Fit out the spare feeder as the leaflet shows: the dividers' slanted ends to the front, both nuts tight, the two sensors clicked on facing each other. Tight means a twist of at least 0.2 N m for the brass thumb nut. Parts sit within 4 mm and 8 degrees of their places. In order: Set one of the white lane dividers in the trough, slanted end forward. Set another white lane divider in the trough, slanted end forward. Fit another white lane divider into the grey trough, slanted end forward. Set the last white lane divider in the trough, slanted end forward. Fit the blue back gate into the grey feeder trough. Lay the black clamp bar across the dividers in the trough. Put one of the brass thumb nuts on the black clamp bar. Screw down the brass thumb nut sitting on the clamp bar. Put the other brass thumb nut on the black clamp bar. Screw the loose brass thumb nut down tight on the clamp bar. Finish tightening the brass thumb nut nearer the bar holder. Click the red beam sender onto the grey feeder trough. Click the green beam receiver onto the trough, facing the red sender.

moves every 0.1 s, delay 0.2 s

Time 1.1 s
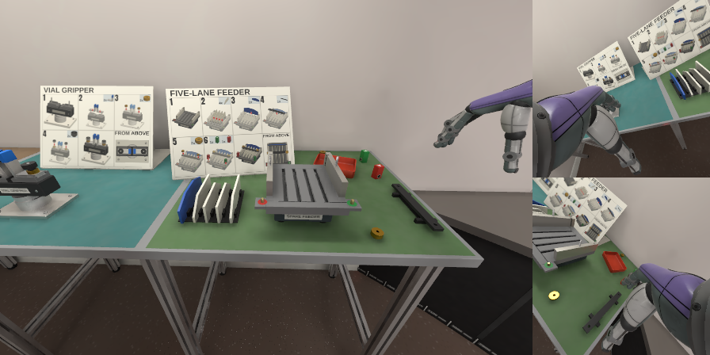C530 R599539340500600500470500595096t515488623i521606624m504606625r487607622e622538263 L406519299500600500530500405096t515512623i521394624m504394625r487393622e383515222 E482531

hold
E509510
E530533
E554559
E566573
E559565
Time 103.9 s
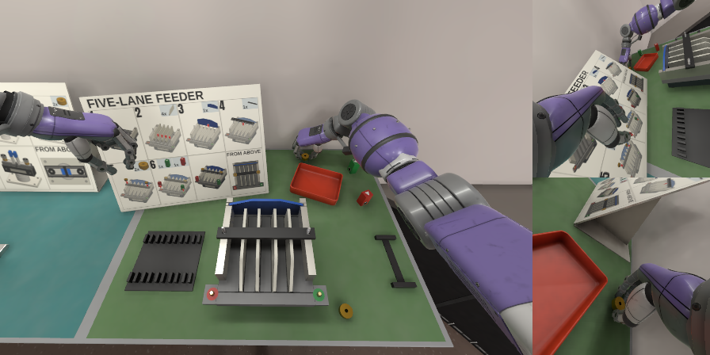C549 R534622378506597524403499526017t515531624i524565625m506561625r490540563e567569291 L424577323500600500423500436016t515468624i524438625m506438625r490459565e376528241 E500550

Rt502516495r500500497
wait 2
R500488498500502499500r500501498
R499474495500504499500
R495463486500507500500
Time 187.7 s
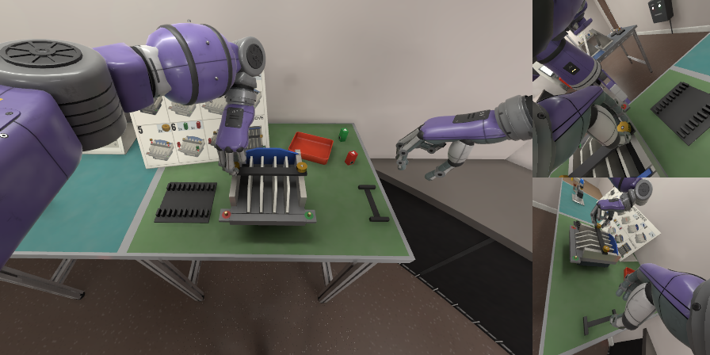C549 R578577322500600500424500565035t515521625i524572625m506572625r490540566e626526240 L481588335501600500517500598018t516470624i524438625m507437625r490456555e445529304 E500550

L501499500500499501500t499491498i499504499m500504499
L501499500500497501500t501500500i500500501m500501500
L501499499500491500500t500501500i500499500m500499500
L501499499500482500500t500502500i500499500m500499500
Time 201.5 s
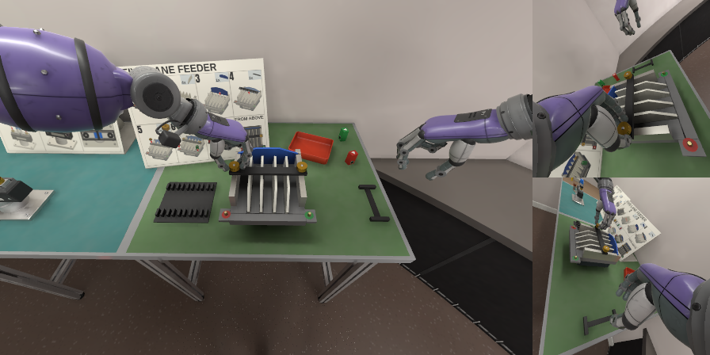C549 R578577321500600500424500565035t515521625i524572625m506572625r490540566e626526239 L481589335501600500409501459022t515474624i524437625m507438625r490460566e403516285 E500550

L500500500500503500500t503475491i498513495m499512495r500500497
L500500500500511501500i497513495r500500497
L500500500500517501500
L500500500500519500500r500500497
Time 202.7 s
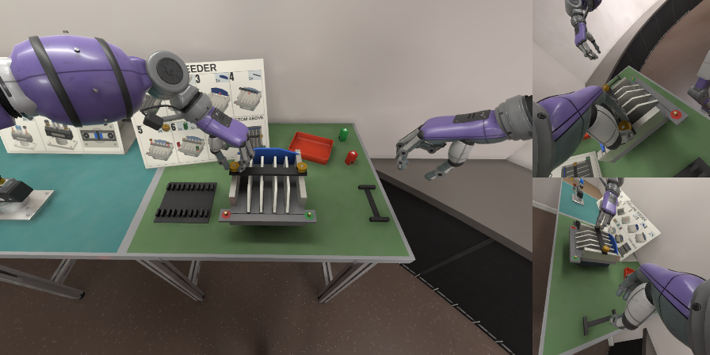C549 R578577322500600500424500565035t515521625i524572625m506572625r490540566e626526239 L481589335501600500401500512015t522469623i524438625m505441624r490458557e408527290 E500550

L500499498500520501500t492468485i493519492m500514493
L500499498500520501500
L500500499500521500500
L500500500500521500500t490468485
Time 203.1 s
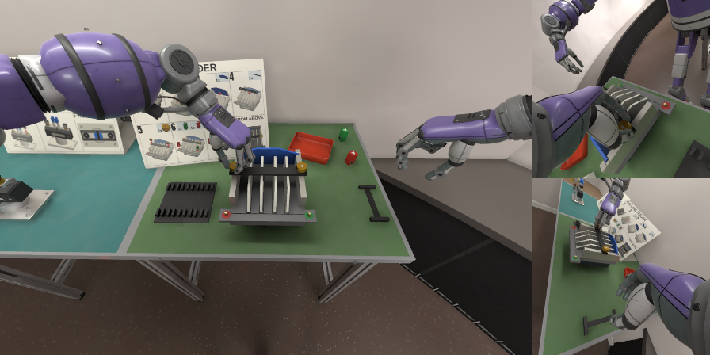C549 R578577321500600500424500565035t515521625i524572625m506572625r490540566e626526239 L481589335501600501408500540013t522468623i528440625m505441624r490457556e414528294 E500550

L500500502500520501500
L500500502501520501500t488469485m501515492e521499510
L500500502501520501500
L502499504501519500500t486471486m501517491
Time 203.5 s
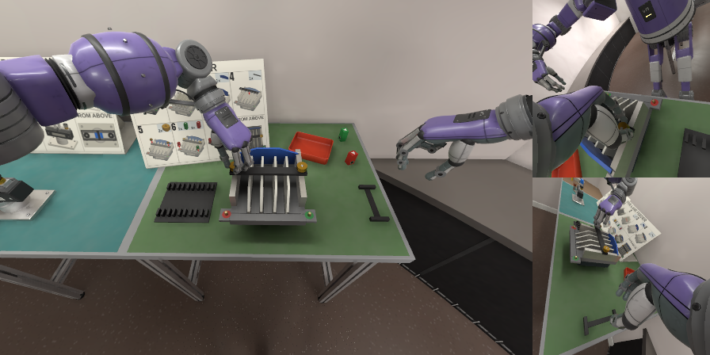C549 R578577322500600500424500565035t515521625i524572625m506572625r490540566e626526240 L481589335501600499427501568013t523468623i523440625m504440624r490457556e422530298 E500550

L503499505501516500500i498514494
hold
Lt499472486m497517492
hold
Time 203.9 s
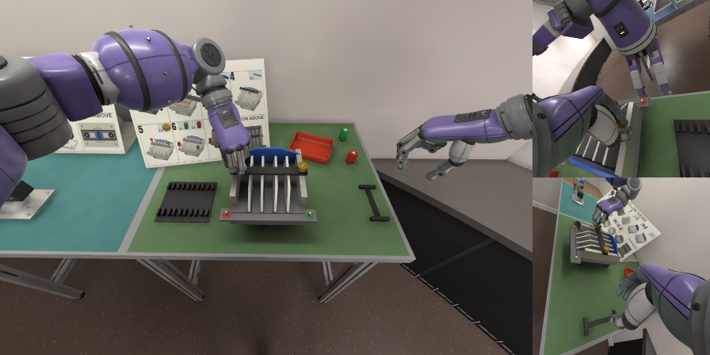C549 R578577322500600500424500565035t515521625i524572625m506572625r490540566e626526240 L480589334500600499448501585007t521464622i522446623m509437625r490457556e429530301 E500550

L506498505501500500500
Lt495481490i498515494m497520491
Lt495484492
Lt496487494i499514495m497517493r500500501
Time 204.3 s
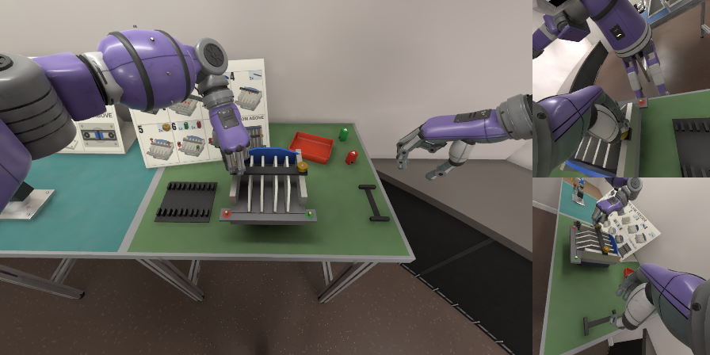C549 R578577322500600500424500565035t515521625i524572625m506572625r490540566e626526240 L480589334500600499450501587000t525450617i522446623m508439624r490457556e429531301 E500550

L505499507t493501500i501504498m498507496r500501504
Lt490520506i502490501m499495500r500501507
Lt489527507i501486501m501489501r500502509
Lt488530508i501487501m500489501r500502507
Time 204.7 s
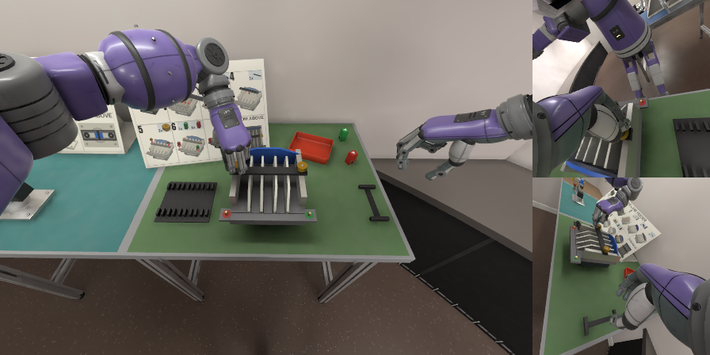C549 R578577322500600500424500565035t515521625i524572625m506572625r490540566e626526240 L480589334500600499450501587000t527450617i523444625m506439625r490458558e430531301 E500550

Lt486535507r500501504
Lt485537506m500498500
Lt483536504i500499500
Lt493507500
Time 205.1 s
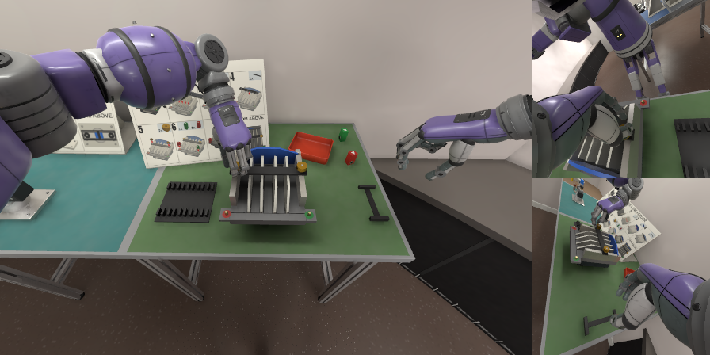C549 R578577322500600500424500565035t515521625i524572625m506572625r490540566e626526240 L481588335501600500450501586027t523471623i524430626m506428626r490460566e430530301 E500550

Lt500492500
Lt503486500
hold
hold
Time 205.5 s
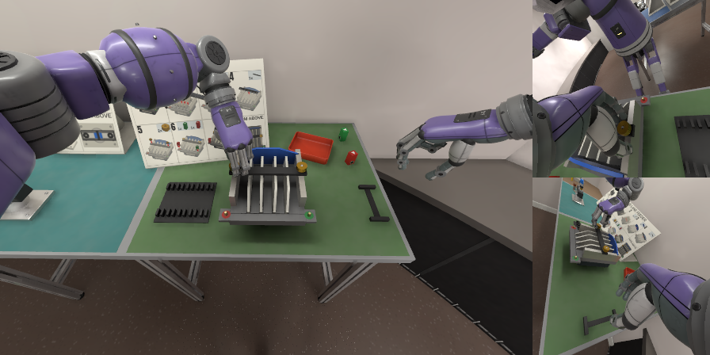C549 R578577321500600500424500565035t515521625i524572625m506572625r490540566e626526240 L481589335500600500449500586041t512485624i524429626m506429626r490460566e430530301 E500550

hold
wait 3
L499501500
hold
hold
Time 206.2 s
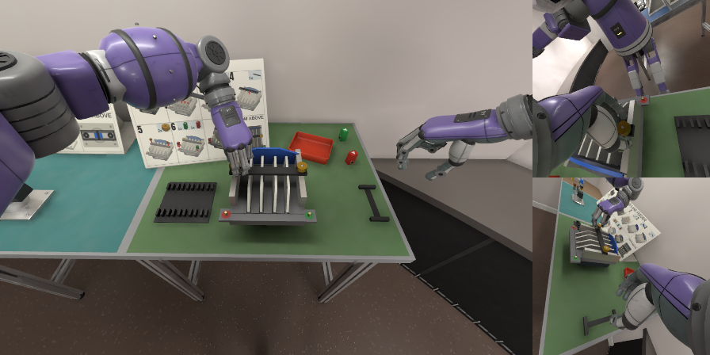C549 R578577321500600500424500565035t515521625i524572625m506572625r490540566e626526239 L481589335500600500449500586034t515478624i524429626m506429626r490460566e430530301 E500550

hold
L500498501500493500500
L500497501500485500500e486495495
L500496500500472500500
L500496500500461500500
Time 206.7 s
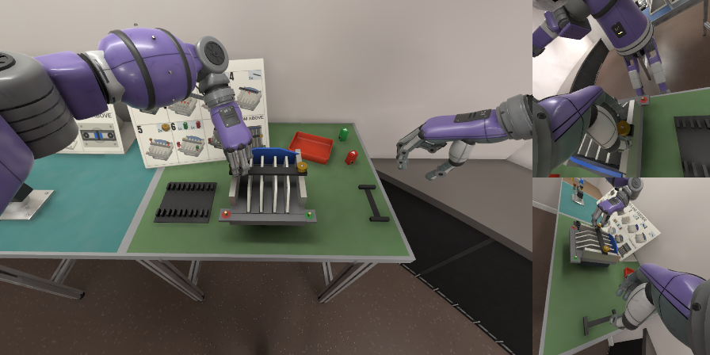C549 R578577321500600500424500565035t515521625i524572625m506572625r490540566e626526239 L481589335500600500446500584034t515478624i524429626m506429626r490460566e429530300 E500550

L499497499500456500500e460492481
L500499500500455499500
L500500500500454499500
L500500500500455499500e473482480
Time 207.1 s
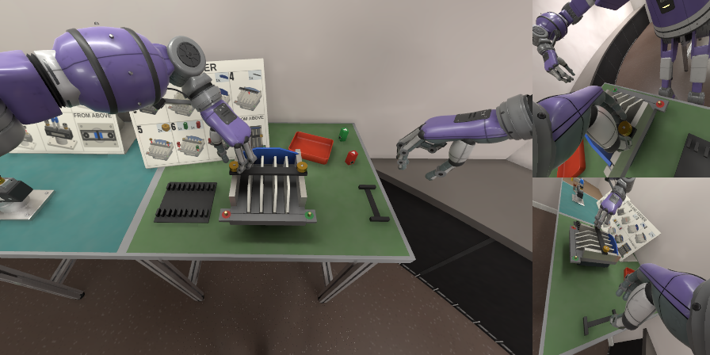C549 R578577321500600500424500565035t515521625i524572625m506572625r490540566e626526239 L481587335499600500411499546034t515478624i524429626m506429626r490460566e415527295 E500550

L500501500501458500500
L500503500501460500500e491468488
L501503499500470499500
L501502499500484498500i500501500m500501500
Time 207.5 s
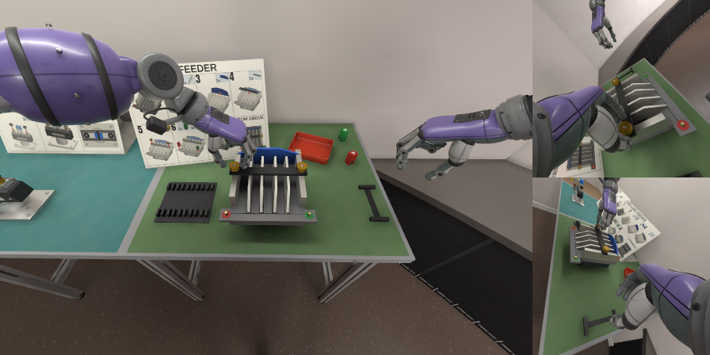C549 R578577322500600500424500565035t515521625i524572625m506572625r490540566e626525240 L481588336499600500401499489034t515478624i524429626m506429626r490460566e404520287 E500550

L500502499500493499500t500496500i500506500m500505500
hold
L500500500t500495500i500506500m500506500
Lt500496500i500506500m500506500
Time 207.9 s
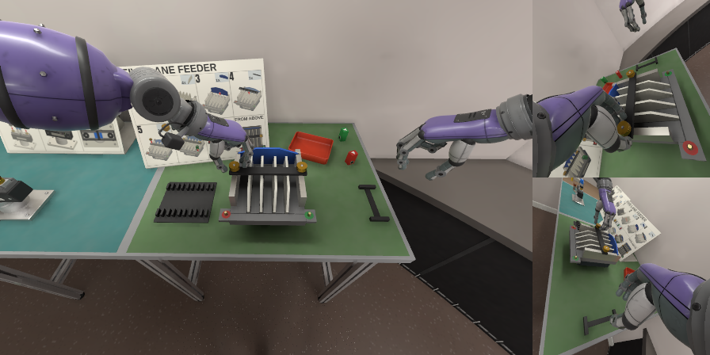C549 R578577321500600500424500565035t515521625i524572625m506572625r490540566e626526239 L481589335501600500412500453032t515477624i524431626m506430626r490460566e404513285 E500550

Lt500496500i500506500m500506500
Lt500496500i500501500m500506500
Lt501492498i499505498m500504498
Lt502478493i498512496m499510495r500500497
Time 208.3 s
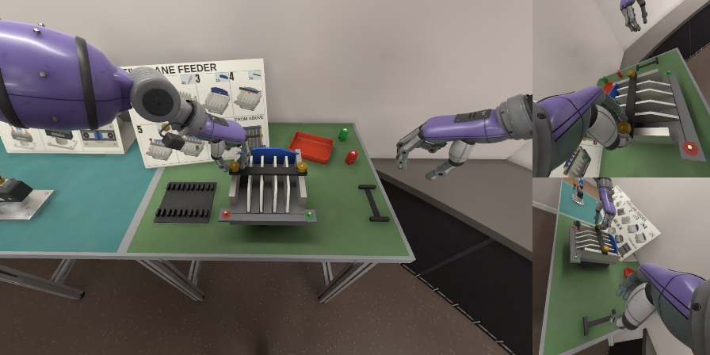C549 R578577321500600500424500565035t515521625i524572625m506572625r490540566e626526239 L481589335500600500412500453021t515473624i524437626m506436626r490460566e404512285 E500550

Lt503472489i498516494m499513493
Lr500500497
L500500500500505500500t503473490i497516494m500513494r500500497
L500500500500513500500r500500497
L500500500500518500500r500500497
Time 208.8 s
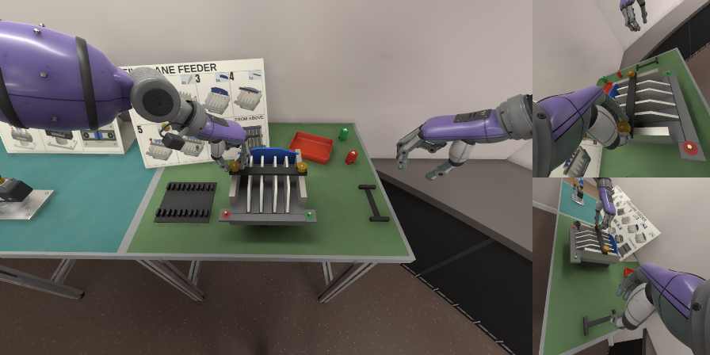C549 R578577321500600500424500565035t515521625i524572625m506572625r490540566e626526239 L481589335500600500412500453017t515470624i525438625m506439625r490460563e404512285 E500550

L500500499500519500500t501470487i497518493m499514493r500500497
L499500499500519500500t500466485i497520492m499515493
L499500498500520500500t499463482i496522491m499516492r500499497
L500500499500520500500t498464483
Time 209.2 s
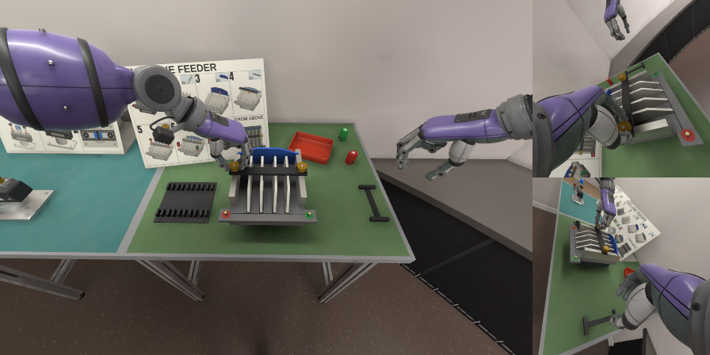C549 R578577321500600500424500565035t515521625i524572625m506572625r490540566e626526239 L481589335500600500403500474017t519470624i524438626m506440625r490460560e403519286 E500550

L500500500500520500500t497466484i494522491m501517491
L500500500500520500500t496466484r500499499e511505508
L500500500500520501500
L500500499500520501500t492466484i497525490r500499499
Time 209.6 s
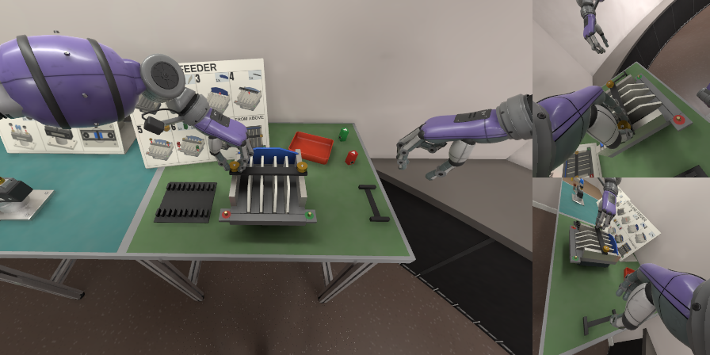C549 R578577321500600500424500565035t515521625i524572625m506572625r490540566e626526239 L481589335500600500400500500014t521468623i524437626m503441624r490459557e406525288 E500550

L500500498500520500500i497526489m502513493r499499499
L500500498500520500500t491466484
L499500500501519501500t489470486i503525490m503513493
L499500501501519501500t486476490i506521492m503510495e517500509
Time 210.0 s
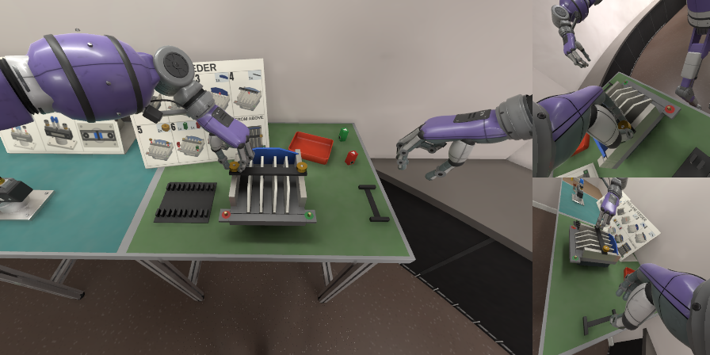C549 R578577321500600500424500565035t515521625i524572625m506572625r490540566e626526239 L481589335501600500405501532014t522468624i517436626m503442624r490457556e411528292 E500550

L499500500500520501500t485473488i504523491m502511494
L498501498500520501500t485468485m500512494
L498501499500520500500t487464482i496523491m500514493
L497500498500520501500t503469486i497525490
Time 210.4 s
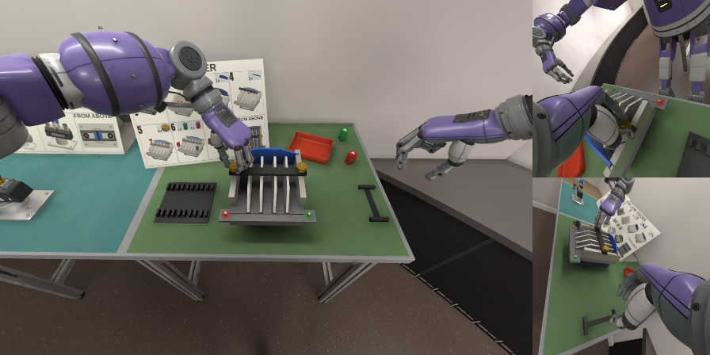C549 R578577322500600500424500565035t515521625i524572625m506572625r490540566e626525239 L481589336500600500418500558015t522469624i524437626m505441624r489457555e418529296 E500550

L495499500500519501500t517481492m500514493
L495500503500514501500t515486494i498520492e515497505
L495501505501506501500t514485494m499517492
Lt514484493i493519493m497518491
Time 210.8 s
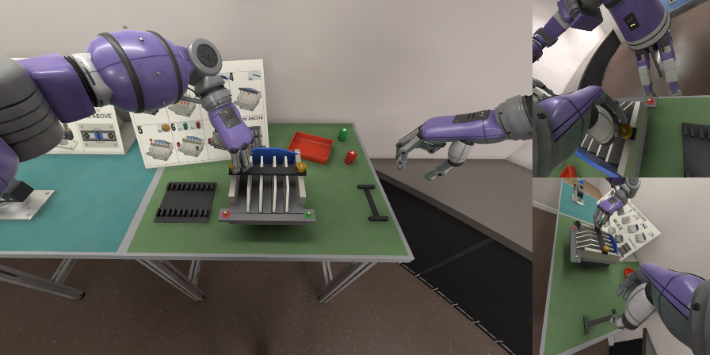C549 R578577322500600500424500565035t515521625i524572625m506572625r490540566e626526240 L482589335501600499439501579000t503448615i524444624m506443624r489457555e426531300 E500550

Lt514483492m497519490
L494502504t513483492m498520490
Lt512489495i491514494m496517492r501500501
Lt508506503i494502498m498505496r501501505
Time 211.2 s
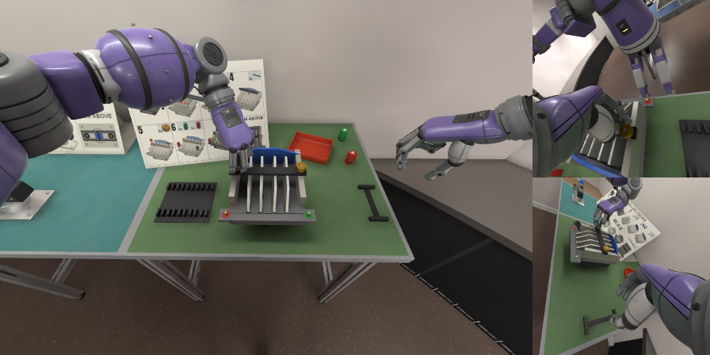C549 R578577322500600500424500565035t515521625i524572625m506572625r490540566e626526240 L482589335501600500444501583000t505447616i529447625m509443625r489457555e428530301 E500550

Lt505524507i496486501m500491499r501503509
Lt504530507i499487500m502487499r500502508
Lt506536508i500485499r500501506
Lt507540509i499491500
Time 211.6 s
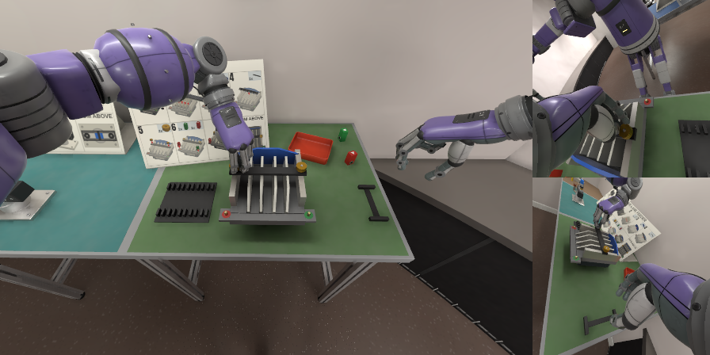C549 R578577322500600500424500565035t515521625i524572625m506572625r490540566e626526240 L482589335501600500444501583000t505447616i525442625m506440625r490459560e428530301 E500550

Lt511538507i499496500
Lt513517502
Lt505496500
Lt500488500
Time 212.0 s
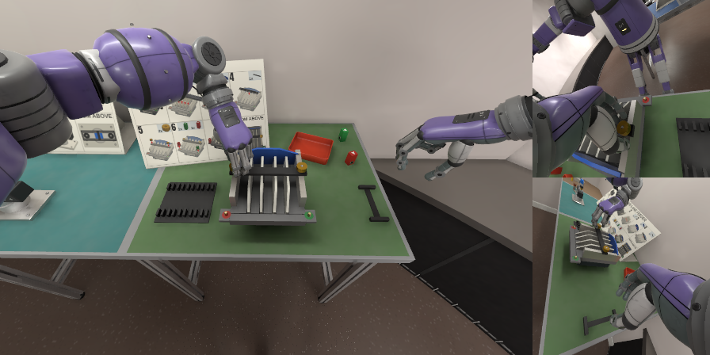C549 R578577322500600500424500565035t515521625i524572625m506572625r490540566e626526240 L481589335501600500444500583036t510480624i525428625m506429625r490460566e428530300 E500550

Lt497488500
hold
hold
L500499500500496500500
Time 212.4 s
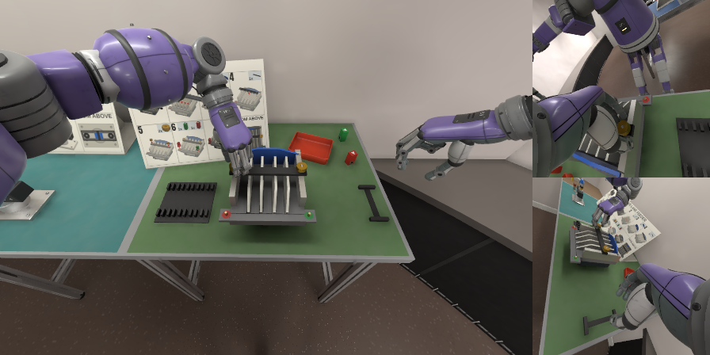C549 R578577322500600500424500565035t515521625i524572625m506572625r490540566e626526240 L481589336500600500443500582038t516482625i524429625m506429625r490460566e428530300 E500550

L500498500500489500500
L500497500500476500500
L500496500500460500500e463494485
L500496500500451500500e457489479
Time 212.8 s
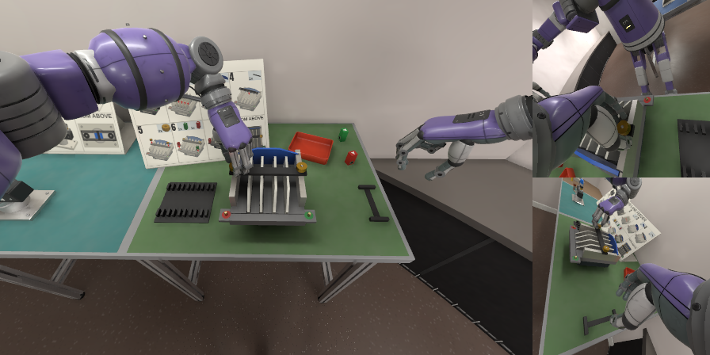C549 R578577322500600500424500565035t515521625i524572625m506572625r490540566e626526240 L481589336500600500437500578034t515477625i524429625m506429625r490460566e426530299 E500550

L500498499500449499500e459487476
L500500499500451499500
L500502499500453499500
L501503500500460499500e486476486
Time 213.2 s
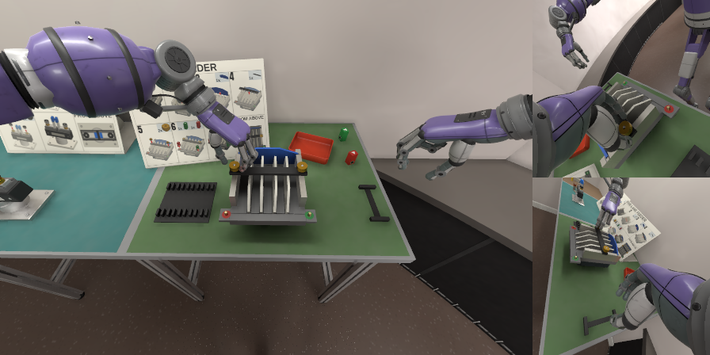C549 R578577321500600500424500565035t515521625i524572625m506572625r490540566e626526240 L481588336499600500402499521034t515477625i524429625m506429625r490460566e410525291 E500550

L501503499500476498500
L501503499500489499500t500496500i500504500m500504500
Lt500495500i500505500
Li500505500m500504500
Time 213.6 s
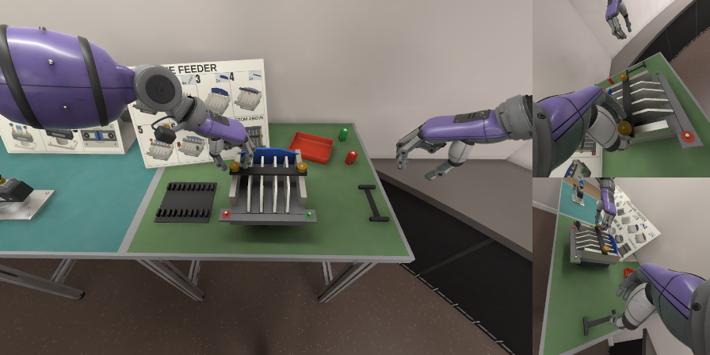C549 R578577322500600500424500565035t515521625i524572625m506572625r490540566e626526240 L481589335500600500406500466034t515477625i524429625m506429625r490460566e403517285 E500550

Lt500495500i500505500m500504500
Lt500495500i500505500m500504500
Lt499500500i500505500m500504500
Li500505500m500504500
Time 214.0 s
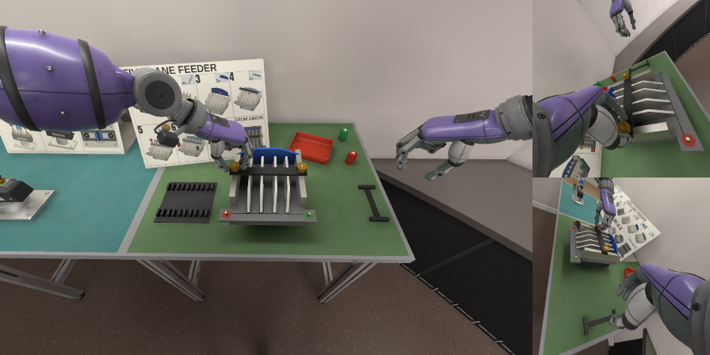C549 R578577322500600500424500565035t515521625i524572625m506572625r490540566e626526240 L481589335500600500407500464024t515473625i524434625m506434625r490460566e403517285 E500550

Lt500494498i499503499m500501499
Lt502477493i498509497m500507497r500500498
L499500500t504464485i497515494m499513493r500500497
L499500500501503500500t505460481i497519492m499517492
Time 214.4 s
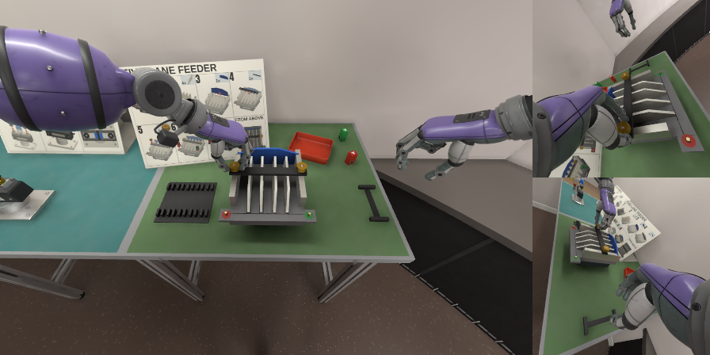C549 R578577322500600500424500565035t515521625i524572625m506572625r490540566e626526240 L481589335500600500407500464021t515473625i524438626m506437625r490460566e403517285 E500550

L500500501501510500500t504462482r500500497
L500499501500516500500r500500497
L500500500500519500500i496520492
L500500500500520500500r500500497
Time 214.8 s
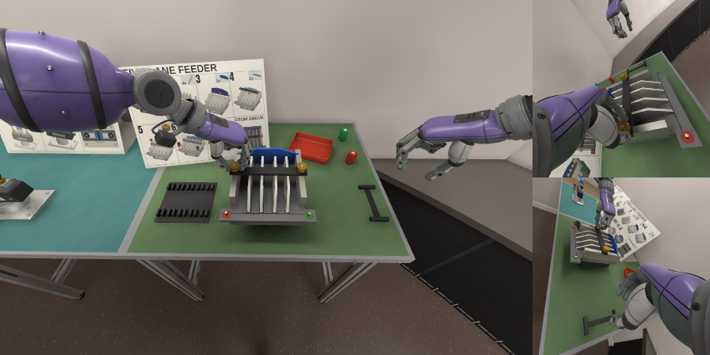C549 R578577322500600500424500565035t515521625i524572625m506572625r490540566e626526240 L481589335500600501405500470016t517469624i525438625m505438624r490459563e403519285 E500550

L500499500500520500500
L500500500500520500500t498464483r500499497
L501500499500520500500e512505509
L501499499500520500500t494465483i496522491m501514493r500499498
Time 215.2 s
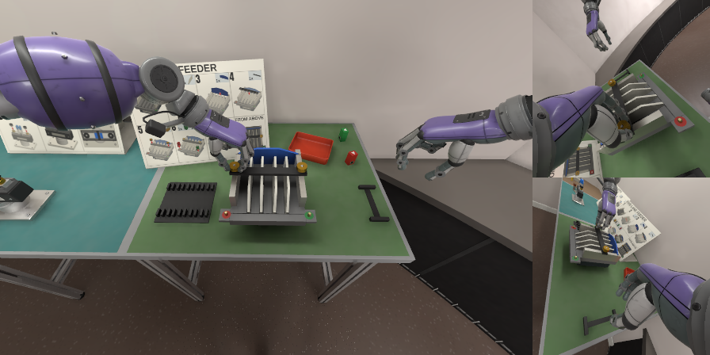C549 R578577322500600500424500565035t515521625i524572625m506572625r490540566e626526240 L481589335500600500400500499015t521468624i524437626m504439624r490459559e405525288 E500550

L500499499500519501500
L500500500500519501500t492466483r500499499
L500500501500520500500
L500500501500520500500t489466483r499499499
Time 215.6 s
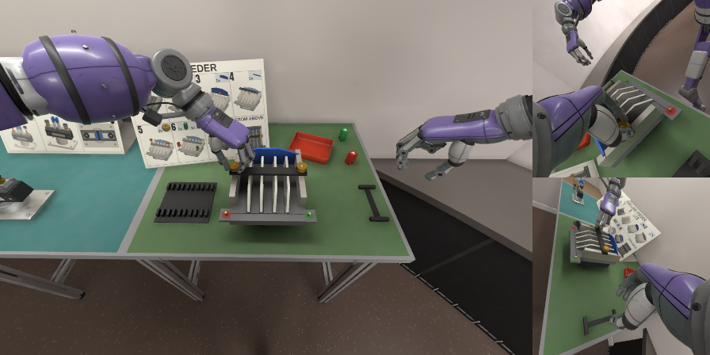C549 R578577322500600500424500565035t515521625i524572625m506572625r490540566e626526240 L481589335500600500404500527013t524467624i523437626m504439624r490458557e410527292 E500550

L500499501500520501500t487467484e519500510
L500499501500520501500
L500499502501520500500t486468484m502517492
L501500503501519500500
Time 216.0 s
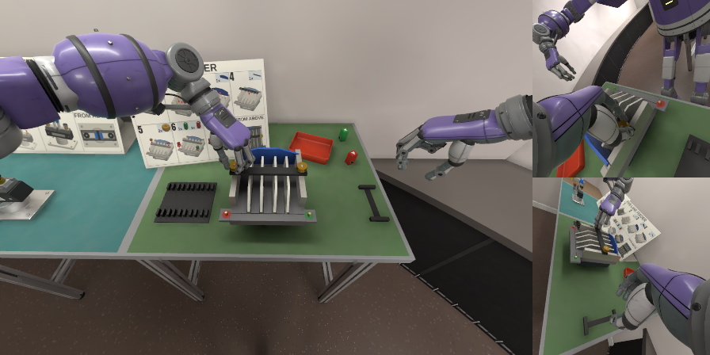C549 R578577322500600500424500565035t515521625i524572625m506572625r490540566e626526240 L481589335500600500416500554012t524466623i523438625m503439624r489457556e417529296 E500550

L502499503500519500500t485469484i498517493m502519491
L503499505501519500500t498468483i498513494m500518491e522497508
L504499506501519501500
L506498506501516500500
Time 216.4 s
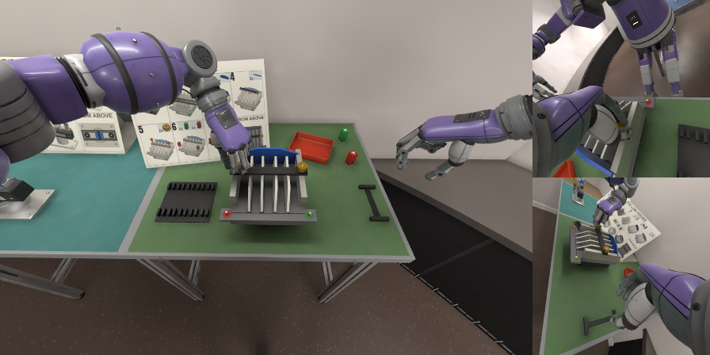C549 R578577322500600500424500565035t515521625i524572625m506572625r490540566e626526240 L480590334501600499436501577008t522463623i523444624m507437625r489457556e425531299 E500550

L505498506501508500500t496481489i498512495m497520491
Lt495483491
Li498514494
Lt495482490i498516494
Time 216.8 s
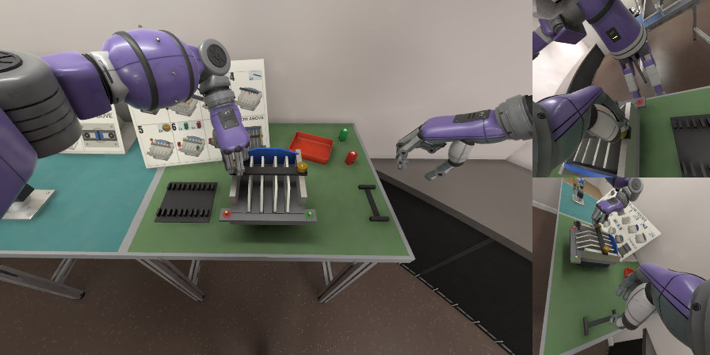C549 R578577322500600500424500565035t515521625i524572625m506572625r490540566e626526240 L480590334500600499455501589000t525449617i522444623m507437625r489457556e431530301 E500550

Lt497485491i499515494m499518491
Lt494498499i500506497m500509495r501501503
Lt490519505i502493500m500497499r501503507
Lt489529507i501487501m500491500r501502506
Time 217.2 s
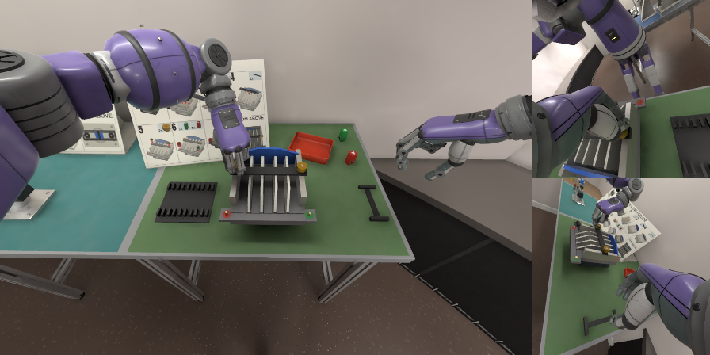C549 R578577322500600500424500565035t515521625i524572625m506572625r490540566e626526240 L480590334500600499455501589000t526448618i522443625m506438625r489457556e432530302 E500550

L503499505t489530507i501488501m500490500r500501506
Lt487534508r500500505
L503504505501499500500t483533505m500498500
Lt486521501
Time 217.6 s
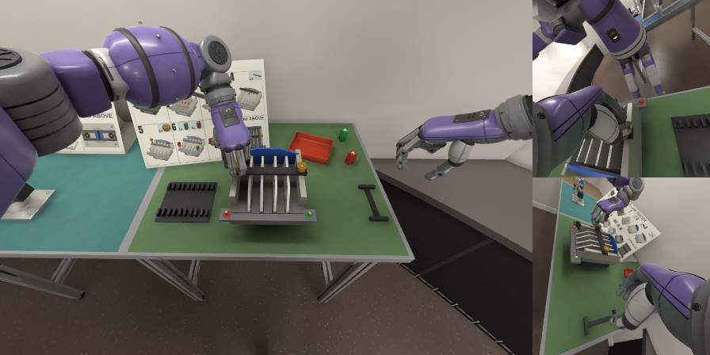C549 R578577322500600500424500565035t515521625i524572625m506572625r490540566e626526240 L480588335500600499455501589016t527460620i524430625m506429625r490460563e431530302 E500550

Lt497500499
L499499499t502492500
Lt504490500
hold
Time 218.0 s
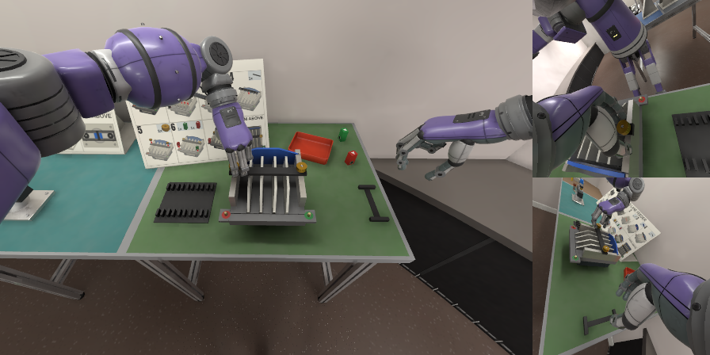C549 R578577322500600500424500565035t515521625i524572625m506572625r490540566e626526240 L481589335500600500454500589042t511486624i524429625m506429625r490460566e432530301 E500550

hold
hold
L500498500500493500500
L500497500500485500500
L499496500500472500500e472496491
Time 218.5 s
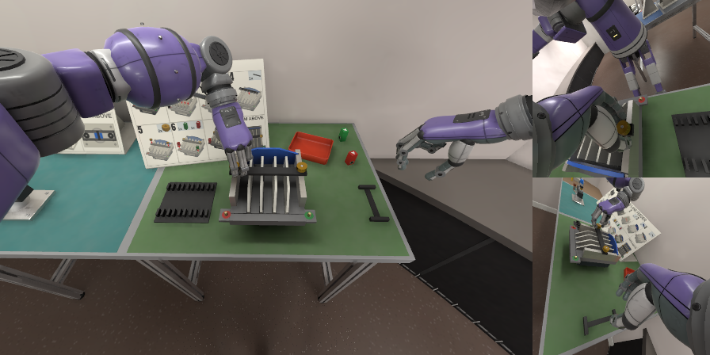C549 R578577322500600500424500565035t515521625i524572625m506572625r490540566e626526240 L481589335500600500454500589034t514478624i524429625m506429625r490460566e432530301 E500550

L499496500500460500500e461493485
L499497500500455499500e458492481
L500498500500454499500
L500500500500455499500
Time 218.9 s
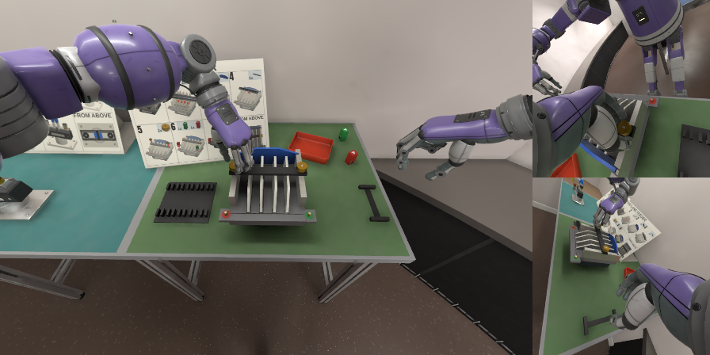C549 R578577321500600500424500565035t515521625i524572625m506572625r490540566e626526239 L481588335499600500423499564034t515478624i524429625m506429625r490460566e421528297 E500550

L500501499500454499500e470485479
L500502499500455500500
L500503500501457500500e491468488
L501503500501471499500
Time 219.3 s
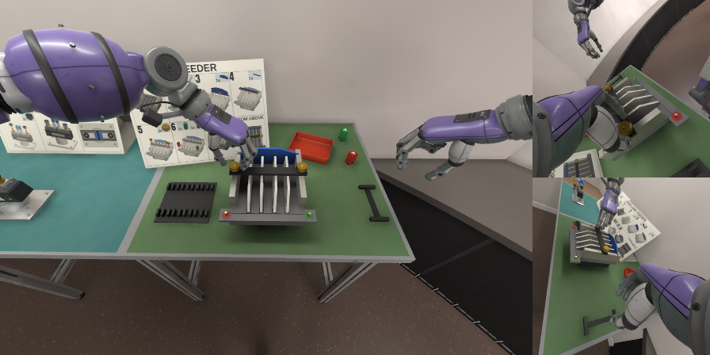C549 R578577321500600500424500565035t515521625i524572625m506572625r490540566e626526239 L481588335499600500400499501034t515478624i524429625m506429625r490460566e406523288 E500550

L501502499500485498500t500498500i500502500m500502500
L500503499500494499500t500496500i500505500m500504500
Lm500504500
Lt500495500i500505500m500504500
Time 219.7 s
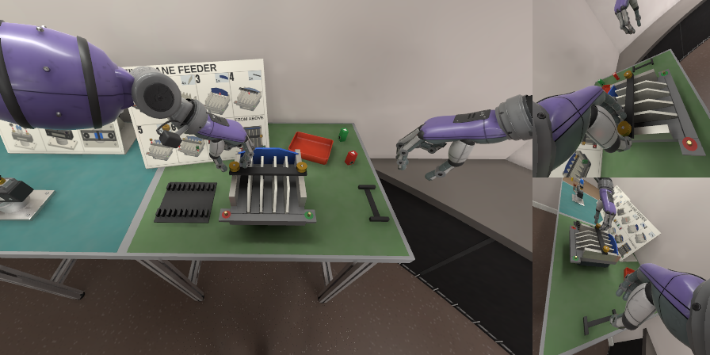C549 R578577322500600500424500565035t515521625i524572625m506572625r490540566e626526240 L481589335500600500410500457034t515478624i524429625m506429625r490460566e403514285 E500550

Lt500496500i500505500m500504500
Lt500496500i500505500m500504500
Lt501500500i500505500m500504500
Lt500501500i499500500m500504500
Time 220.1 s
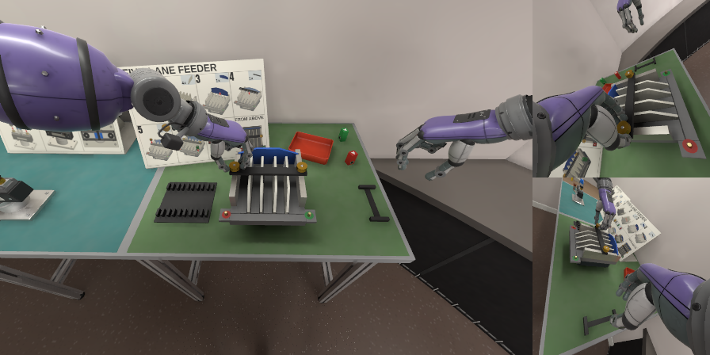C549 R578577322500600500424500565035t515521625i524572625m506572625r490540566e626526240 L481589335500600500410501456023t515473624i524435625m506434625r490460566e403513285 E500550

Lm500502500
Lt501485496i499507498m500505498r500500499
Lt503473491i498514495m499510495r500500497
hold
L500500500500501500500t503473490i498515495m499512494r500500497
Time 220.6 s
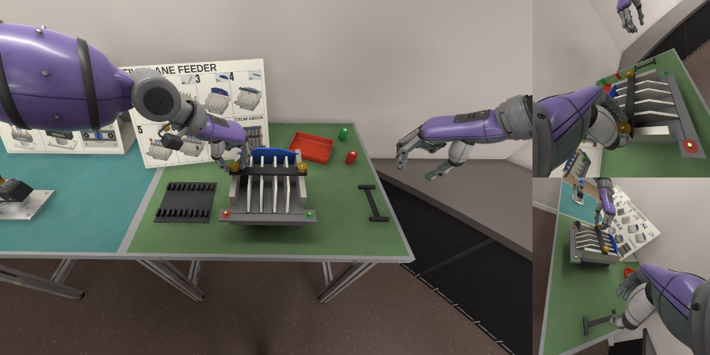C549 R578577322500600500424500565035t515521625i524572625m506572625r490540566e626526240 L481589335500600500410501456019t515471624i523437626m506438625r490460566e404513285 E500550

L500500501500507500500r500500497
L500500501500515500500m500511495
L500500500500518500500t502472489i497516494m500511495r500500497e501515504
L500500500500519500500t501474490i497515494r500500497
